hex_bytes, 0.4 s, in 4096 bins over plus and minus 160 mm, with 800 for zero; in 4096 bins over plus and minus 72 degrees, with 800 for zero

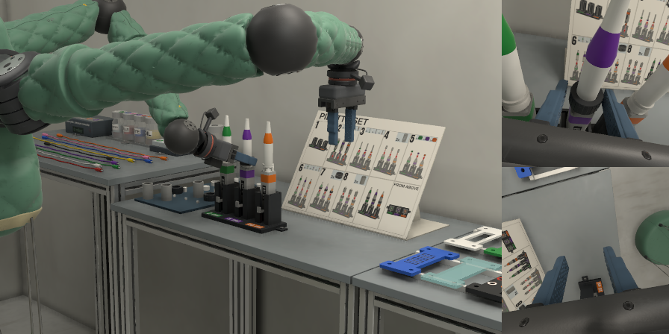R 203 317 1836, 0 100 0, -71 0 -70, 46. L -12 425 2130, 77 38 52, 56 0 -83, 45. Camera 591, 0 20 98, 100 0 0

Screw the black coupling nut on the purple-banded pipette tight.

8057FB8068008008009527F581B7FDBAE805683984
